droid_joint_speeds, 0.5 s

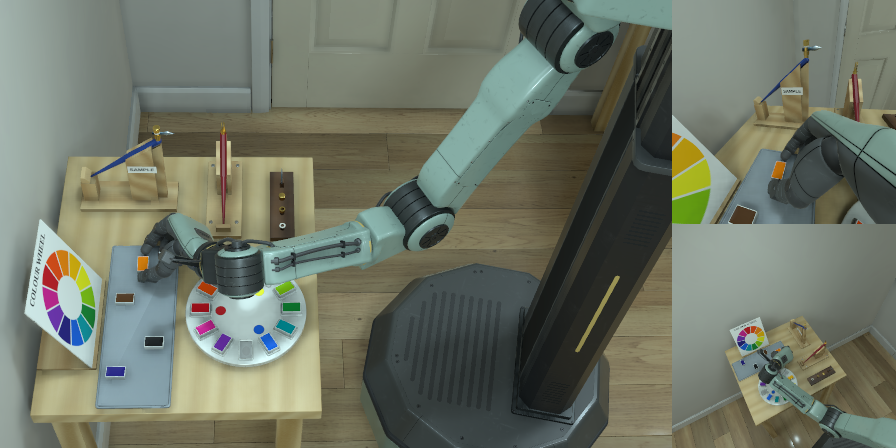R joints -40 26 82 -51 -91 124, 686 269 22, 64 14 -76, 21 -98 0, 21, tips 20 28 149, 20 85 150, 8 52 89, -13 48 79. Torso joints 550. Camera 279 1141 1460, 6 -58 -81, -98 -18 6

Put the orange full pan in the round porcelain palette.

[0.00, 0.00, 0.00, 0.00, 0.00, 0.00, 1.00, -0.001, 0.012, -0.002, 0.001, -0.017, -0.001, 0.000, 0.000, 0.000, 0.000, 0.000, 0.000, 0.000]
